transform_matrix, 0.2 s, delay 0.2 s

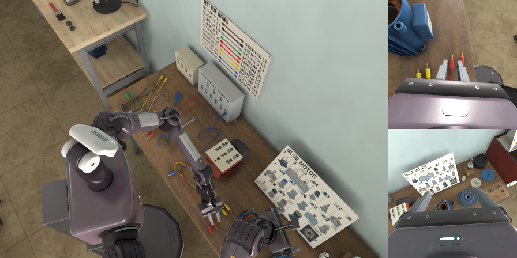R 591 -271 526, 68 0 -74, 0 -100 0, 110. L 427 -97 59, 9 -57 -82, -99 -16 0, 23. Base. Camera 251 -364 1520, 13 47 -87, 96 -26 0
right matrix: 0.735 0.000 0.678 0.591 -0.002 -1.000 0.003 -0.271 0.678 -0.004 -0.735 0.526; gripper: 0.110
left matrix: 0.135 -0.986 0.095 0.427 -0.806 -0.165 -0.569 -0.097 0.577 0.000 -0.817 0.059; gripper: 0.023
base: 0.000 0.000 0.000

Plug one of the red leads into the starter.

right matrix: 0.735 0.000 0.678 0.591 -0.002 -1.000 0.002 -0.272 0.678 -0.003 -0.735 0.526
left matrix: 0.135 -0.986 0.096 0.429 -0.805 -0.165 -0.569 -0.103 0.577 -0.001 -0.817 0.024
